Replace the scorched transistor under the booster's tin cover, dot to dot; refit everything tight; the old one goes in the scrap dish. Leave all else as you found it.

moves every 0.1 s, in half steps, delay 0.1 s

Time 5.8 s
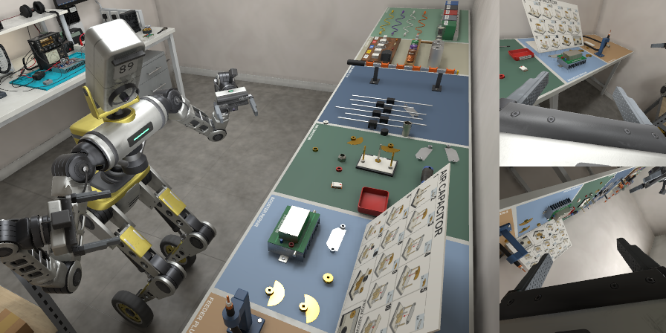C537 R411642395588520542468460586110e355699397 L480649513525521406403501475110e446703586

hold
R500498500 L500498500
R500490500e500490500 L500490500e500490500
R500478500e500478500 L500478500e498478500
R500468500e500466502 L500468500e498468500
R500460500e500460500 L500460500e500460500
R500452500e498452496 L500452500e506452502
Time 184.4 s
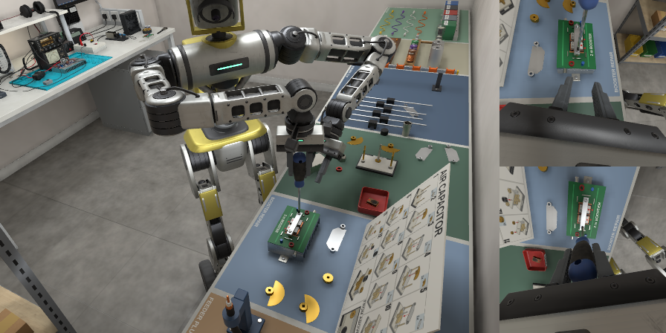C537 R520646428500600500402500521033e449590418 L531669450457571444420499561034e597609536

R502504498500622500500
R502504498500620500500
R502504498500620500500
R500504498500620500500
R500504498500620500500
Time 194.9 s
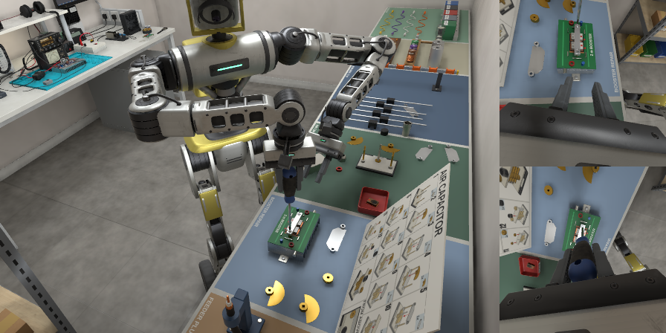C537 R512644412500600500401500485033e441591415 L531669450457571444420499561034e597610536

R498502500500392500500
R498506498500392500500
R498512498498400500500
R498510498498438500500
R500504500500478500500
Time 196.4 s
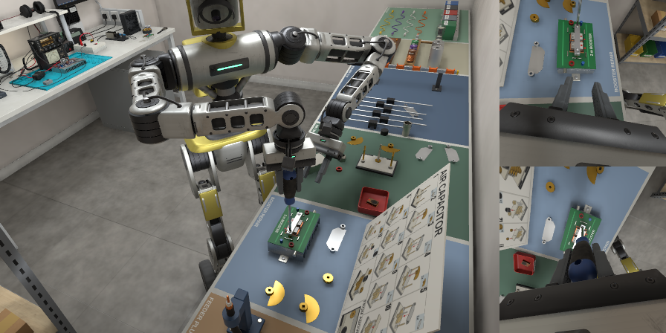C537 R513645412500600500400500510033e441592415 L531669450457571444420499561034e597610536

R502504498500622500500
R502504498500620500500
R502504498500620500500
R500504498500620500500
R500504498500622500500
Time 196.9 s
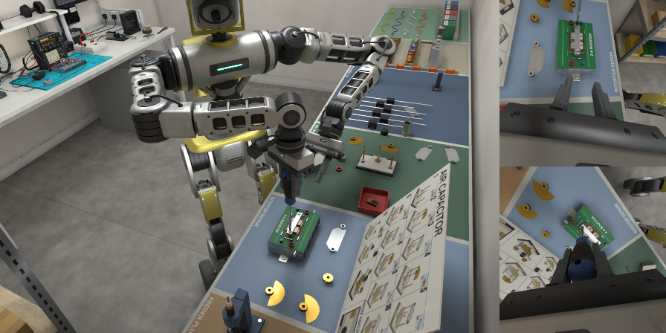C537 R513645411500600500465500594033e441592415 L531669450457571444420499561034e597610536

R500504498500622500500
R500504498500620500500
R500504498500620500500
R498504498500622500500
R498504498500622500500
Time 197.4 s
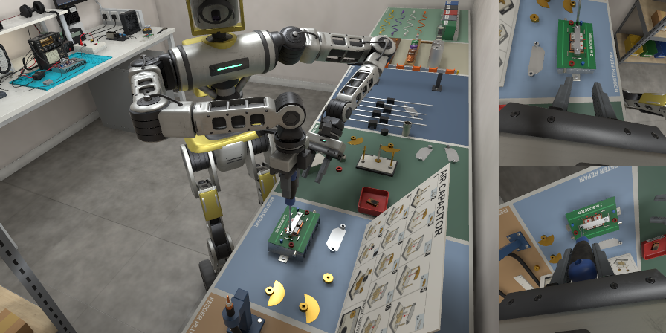C537 R513645411500600500569500572033e441591415 L531669450457571444420499561034e597610536

R498504498500620500500
R498504498500622500500e498490500
R498504498500622500500
R498504500500620500500
R498502500500604500500
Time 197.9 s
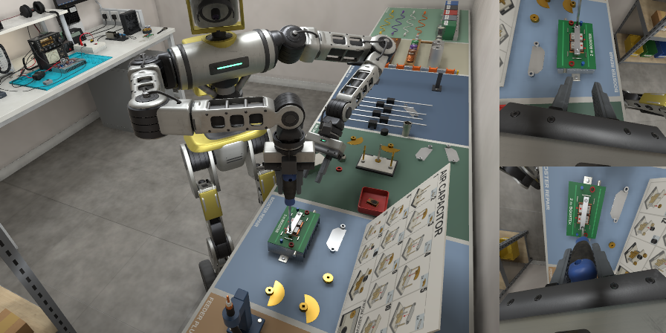C537 R512645411500600500598500480033e441590415 L531669450457571444420499561034e597609535

R500494500500526500500
R500486498500440500500
R502488500500400500500
R502498500500394500500
R502502500500392500500
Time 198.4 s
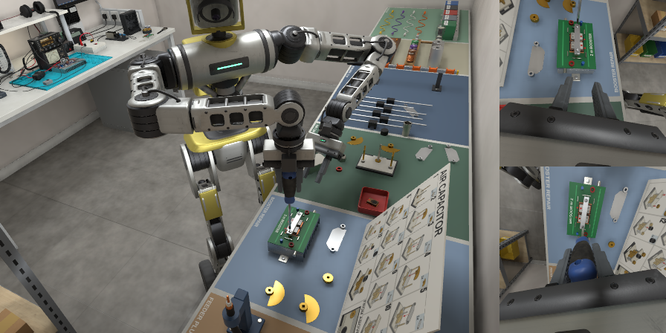C537 R513644411500600500599500511033e441589415 L531669450457571444420499561034e597609535

R502500500500392500500
R502500502498392500500
R502500502498392500500
R502500502500392500500
R502500502502392500500
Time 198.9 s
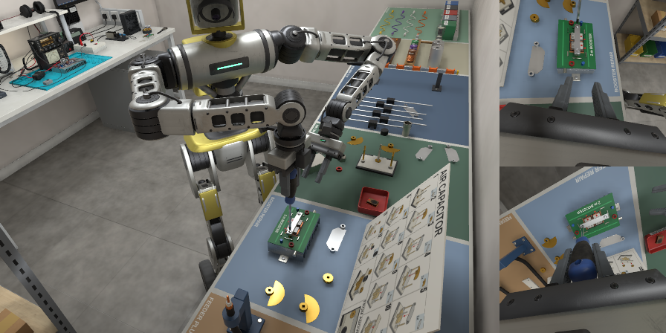C537 R513644411500600500542500591033e441591415 L531669450457571444420499561034e597609535

R500500502500392500500
R500500502500392500500
R500500502500392500500
R500500502500392500500
R498498502500392500500
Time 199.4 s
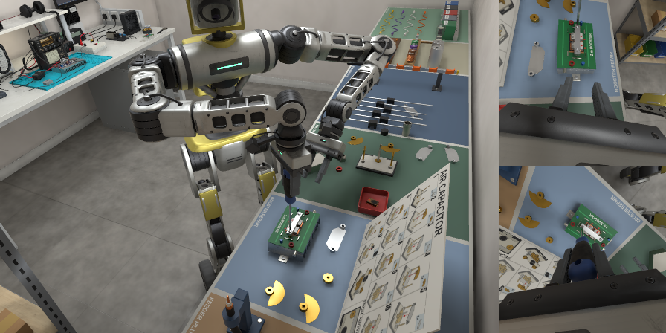C537 R513644412500600500444500583033e441592415 L532669450457571444420499561034e597609535

R498498500500392500500
R498500500500392500500
R498500500500392500500
R498500502500392500500
R498500502500392500500
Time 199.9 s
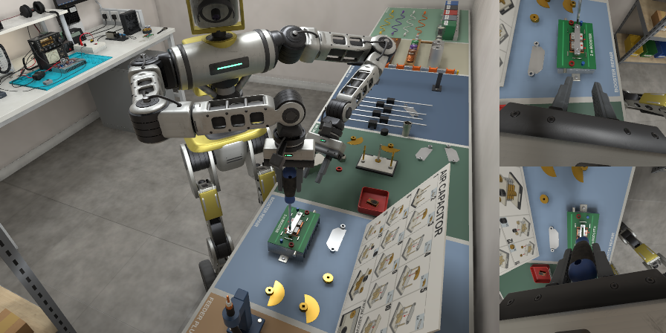C537 R513644412500600500400500505033e441592415 L531669450457571444420499561034e597609535

R498500500500392500500
R498500498500392500500
R498506498500392500500
R498514498500400500500
R498510500500438500500
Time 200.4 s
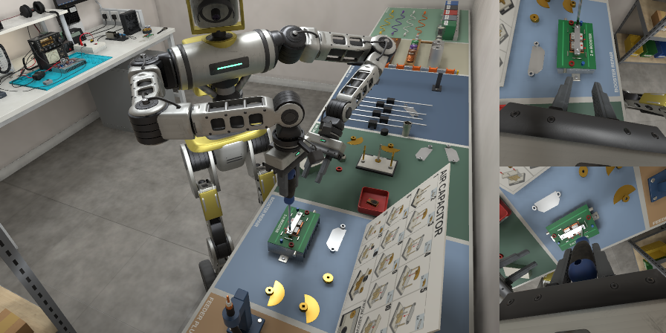C537 R512645412500600500443500418033e440593415 L531669450457571444420499561034e597609535

R500506500500478500500
hold
hold
R500504500500550500500
R500504502500600500500
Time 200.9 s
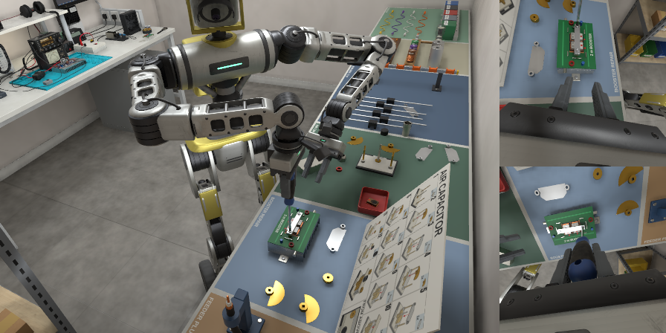C537 R512645412500600500447500415032e440593415 L531669450457571444420499561034e597609535

R502504502500618500500
R502504500500620500500
R502504500500622500500
R502504500500622500500
R502504498500622500500
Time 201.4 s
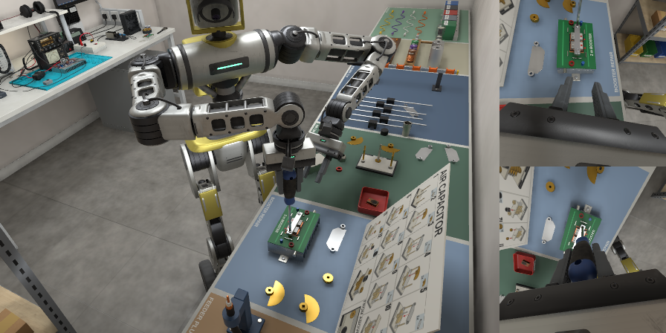C537 R513645412500600500400500499032e441593415 L531669450457571444420499561034e597609535

R502504498500622500500
R502504498500622500500e504496500
R502504498500622500500
R500504498500620500500
R500504498500620500500
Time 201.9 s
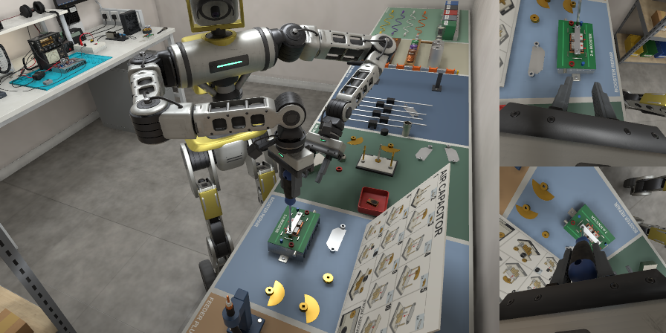C537 R513645412500600500456500590032e441593415 L531669450457571444421500561034e597608535

R500504496500620500500
R500504496500620500500
R498504498500620500500e500496500
R498504498500620500500
R498504498500620500500
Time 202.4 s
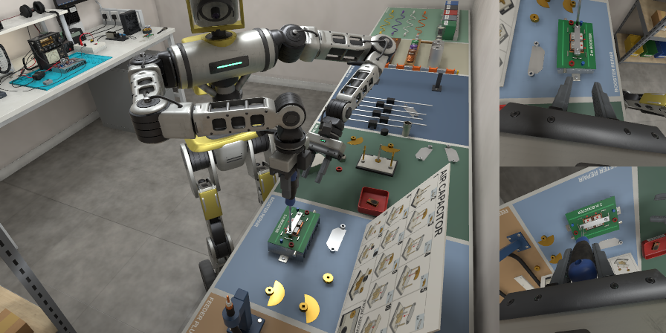C537 R513645411500600500561500579032e441592415 L531669450457571444420499561034e597609535

R498504498500620500500
R498504498500620500500
R498504498500620500500
R498504500500620500500
R498504500500604500500
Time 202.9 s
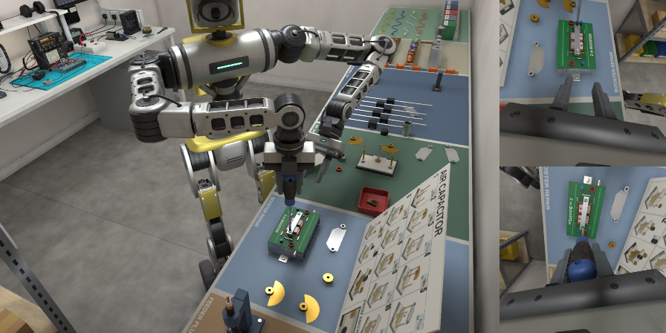C537 R513645411500600500598500479032e441592415 L531669450457571444420499561034e597609535

R498494500500524500500
R500486498500440500500
R502488498500402500500
R504498500500394500500
R502502500500392500500
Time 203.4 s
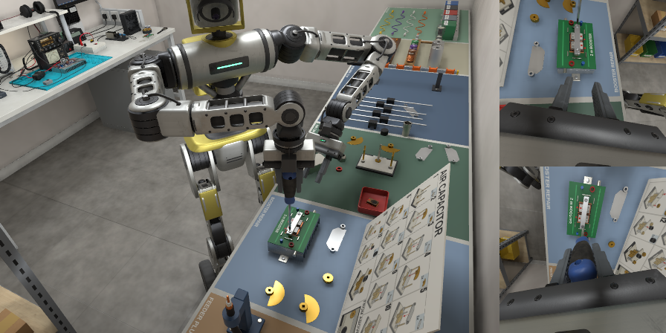C537 R513644411500600500599500511032e441591415 L531669450457571444420499561034e597609535

R502500500500392500500
R502500502500392500500
R502500502500392500500
R502500502500392500500
R502500502500392500500
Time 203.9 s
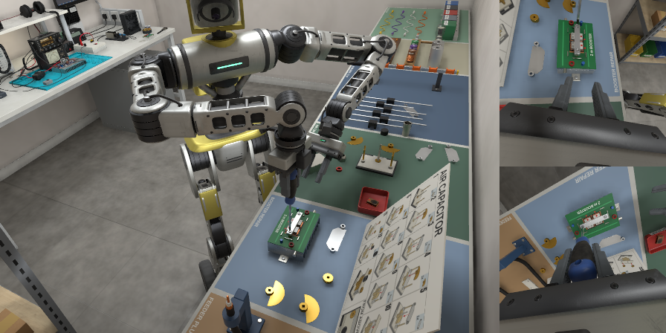C537 R513644411500600500542500591032e441592415 L531669450457571444420499561034e597609535

R500500504500392500500
R500500504500392500500
R500500502500392500500
R500500502500392500500
R498498502500392500500
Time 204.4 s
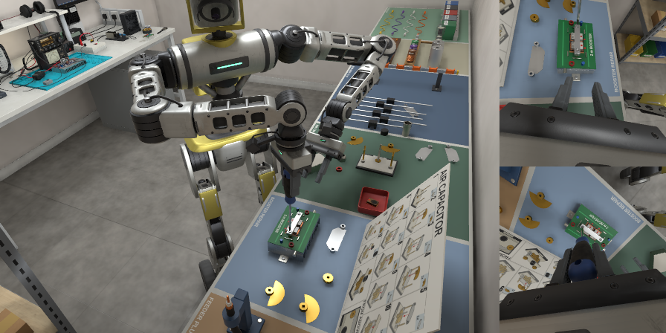C537 R513644412500600500453500588032e441592415 L531669450457571444420499561034e597609535

R498498502500392500500
R498500500500392500500
R498500500500392500500
R498500500500392500500
R498500500500392500500
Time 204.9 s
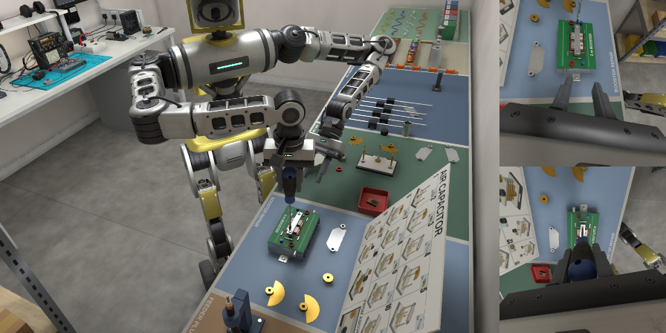C537 R513644412500600500400500506032e441593415 L532669450457571444420499561034e597609535

R496500500500392500500
R496500498500392500500
R498506498500392500500
R500512498500400500500
R500510500498438500500
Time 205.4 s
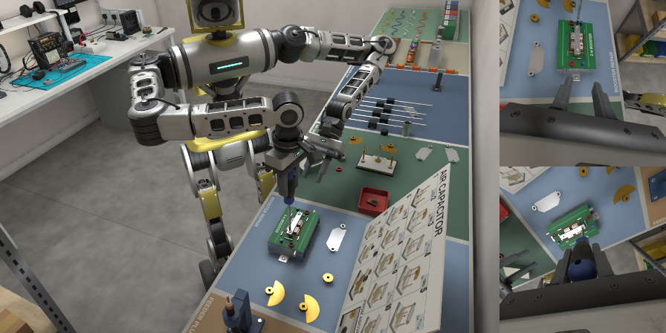C537 R512645412500600500443500418033e440593415 L531669450457571444420499561034e597609535

R500506500
hold
hold
R500504500500550500500
R502504502500600500500
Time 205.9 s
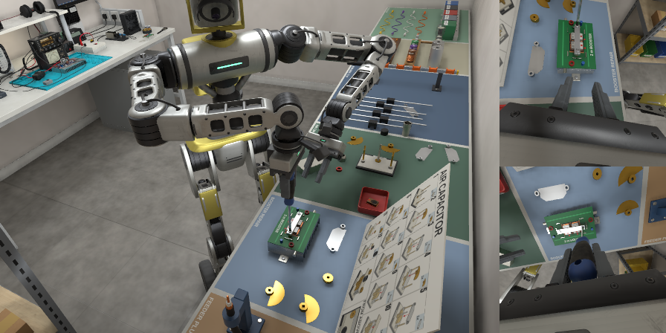C537 R512645412500600500446500416032e440594415 L531669450457571444420499561034e597609535

R502504502500618500500
R502504500500620500500
R502504500502622500500
R502504500500622500500
R502504500500622500500
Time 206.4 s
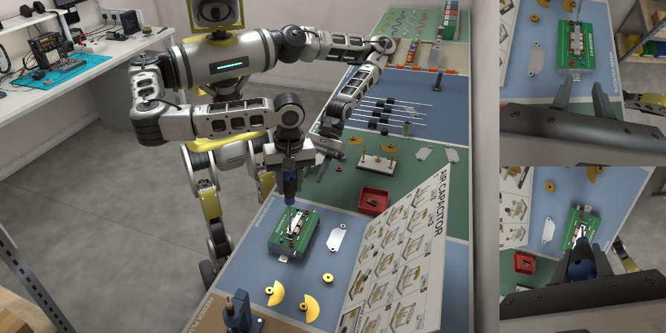C537 R513646412500600500400500510032e441594415 L531669450457571444420499561034e597609535

R502504498500622500500
R502504498500622500500
R502504498500622500500e502496500
R500504498500622500500
R500504498500622500500
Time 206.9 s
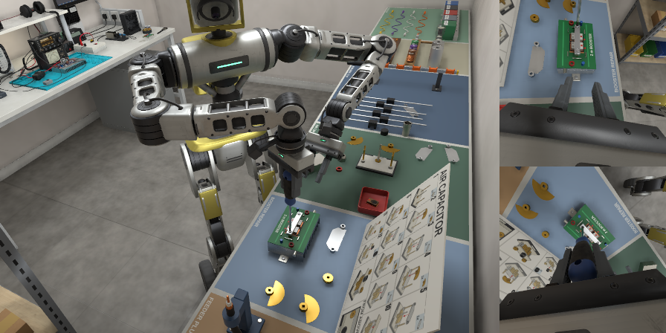C537 R513646412500600500456500590032e441593415 L532669450457571444420500561034e597609535

R500504498500620500500
R500504498500620500500
R500504498500620500500
R498504498500620500500
R498504498500620500500e498494502
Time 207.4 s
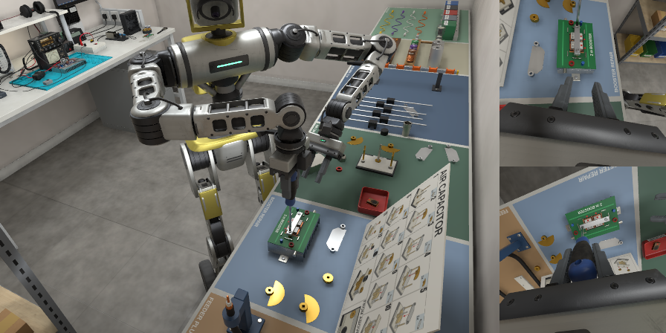C537 R513646411500600500561500579032e441593415 L531669450457571444420499561034e597608535

R498504498500620500500
R498504498500620500500
R496504500500620500500
R496504500500622500500
R498504500500606500500
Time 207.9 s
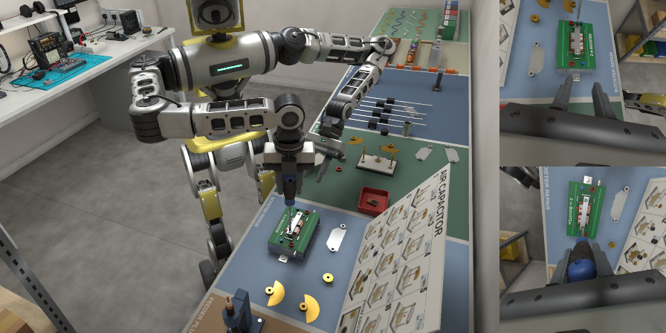C537 R512646411500600500595500468032e440592415 L531669450457571444420499561034e597610536

R500494500500526500500
R500486498500440500500
R502488498500400500500
R502498500500394500500
R502502502500392500500
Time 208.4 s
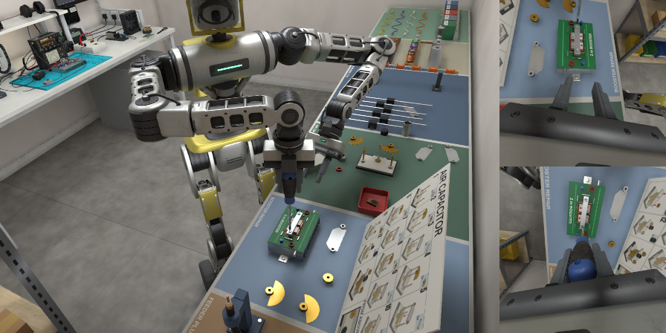C537 R513644411500600500600500501032e441591415 L531669450457571444420499561034e597610536

R502502502500392500500
R502500502500392500500
R502500500500392500500
R502500500500392500500
R502500502500392500500
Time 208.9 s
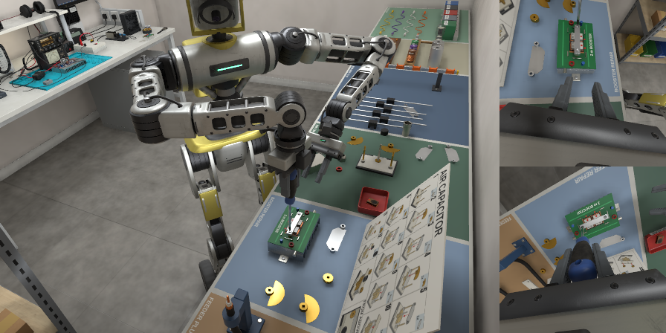C537 R513644411500600500543500591032e441593415 L531669450457571444420499561034e597610536

R502498502498392500500
R500498504500392500500
R500500504500392500500
R498500502500392500500
R498500500500392500500
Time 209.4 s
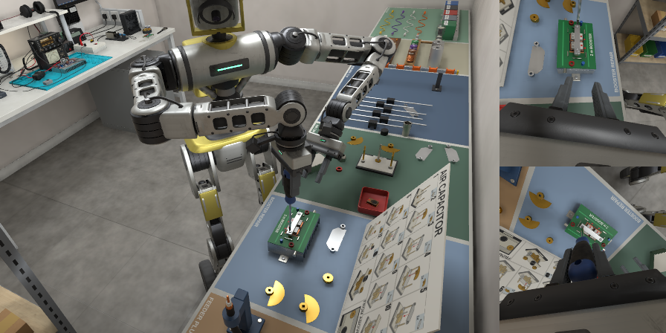C537 R513644412500600500453500589032e441593415 L531669450457571444420499561034e597610536

R498500502500392500500
R498500502500392500500
R498500502500392500500
R498500500500392500500
R498500500500392500500
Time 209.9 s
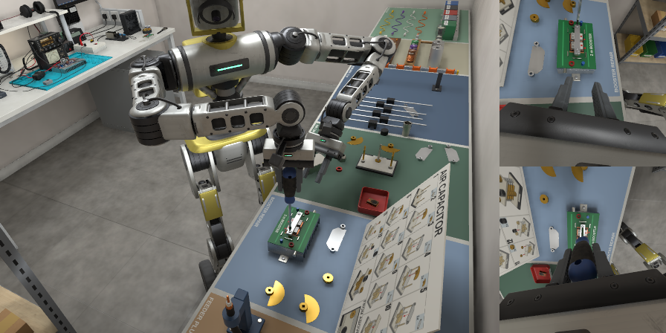C537 R513644412500600500400500496032e441594415 L531669450457571444420499561034e597610536

R498498498500392500500
R498500498500392500500
R498508498500392500500
R498514498498400500500
R498510498498438500500
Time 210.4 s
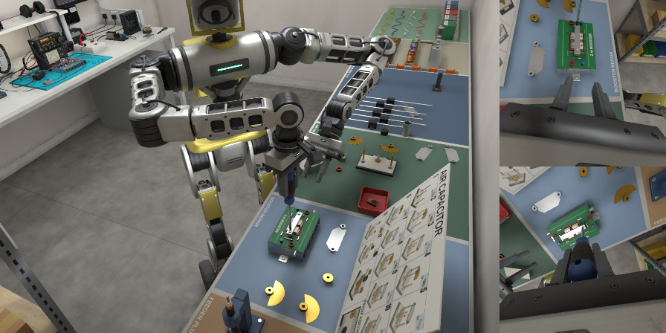C537 R512646412500600500450500414033e440595415 L531669450457571444420499561034e597610536

R500506500500478500500
hold
hold
R500504502500550500500
R502504502500600500500
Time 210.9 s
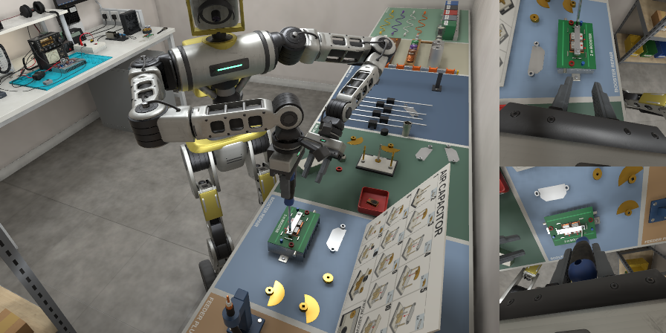C537 R512646412500600500446500416032e440595415 L531669450457571444420499561034e597610536

R502504500500618500500
R502504500502622500500
R502504500502622500500
R502504500500622500500
R502504500500622500500
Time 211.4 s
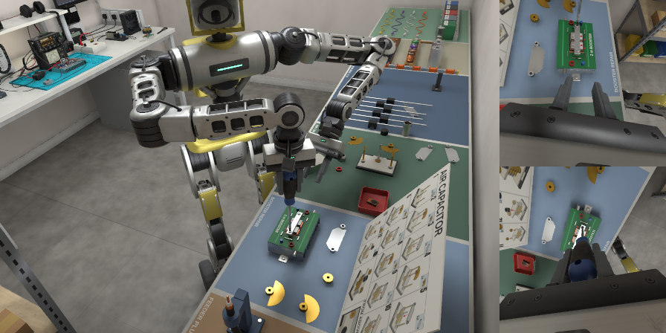C537 R513646412500600500400500510032e441595415 L531669450457571444420499561034e597610536

R502504498500622500500
R502504498500624500500
R502504498500624500500
R500504498500622500500
R500504498500622500500e498494500
